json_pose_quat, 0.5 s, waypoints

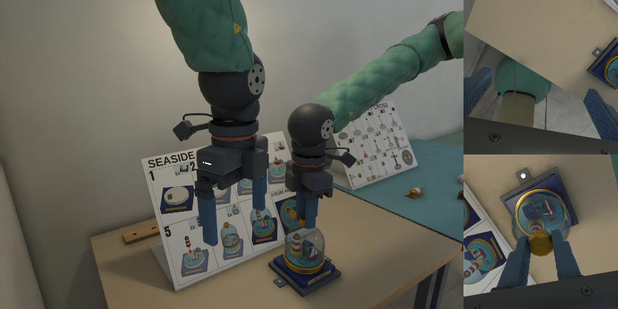R 502 -276 140, 0 0 -100, -83 55 0, 26. L 511 -48 249, 0 0 -100, 0 -100 0, 110. Camera 254 270 490, 60 -73 -32, -78 -63 -4
{"right": {"position": [0.502, -0.276, 0.140], "rotation": [0.001, -0.473, 0.881, -0.001], "gripper": 0.026}, "left": {"position": [0.511, -0.048, 0.249], "rotation": [0.001, -1.000, 0.000, 0.001], "gripper": 0.110}}

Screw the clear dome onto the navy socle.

{"right": {"position": [0.501, -0.275, 0.139], "rotation": [0.000, -0.285, 0.958, -0.001], "gripper": 0.000}, "left": {"position": [0.512, -0.048, 0.249]}}
